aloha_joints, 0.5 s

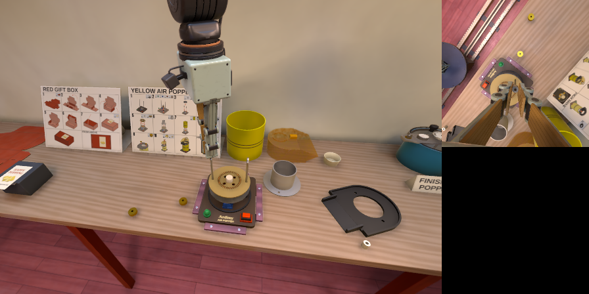R joints -38 32 104 0 45 -82, 619 452 205, 0 0 -100, 87 50 0, 14. Torso joints 52. Base. Camera 202 349 545, 77 13 -62, 14 -99 -3
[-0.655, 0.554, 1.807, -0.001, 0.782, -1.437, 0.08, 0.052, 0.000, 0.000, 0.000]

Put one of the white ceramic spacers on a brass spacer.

[-0.655, 0.566, 1.817, -0.001, 0.761, -1.437, 0.00, 0.052, 0.000, 0.000, 0.000]
